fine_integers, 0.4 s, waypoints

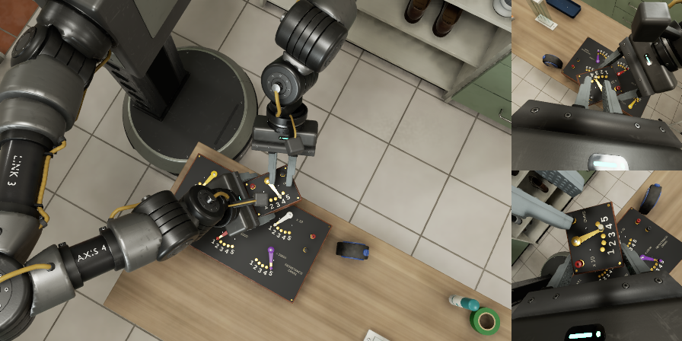R 464 -270 181, 35 45 -82, 78 -62 0, 80. L 485 -226 259, 29 -59 -75, -93 -37 -7, 21. Camera 499 -362 1054, -8 15 -98, 88 48 1
46403,-27031,18088,-24962,-12069,-7807,7970,48465,-22630,25942,21760,-15237,8804,2106

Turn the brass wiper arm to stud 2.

46380,-27005,18164,-24941,-12062,-7840,6980,49624,-24737,21987,21820,-15278,8705,2106
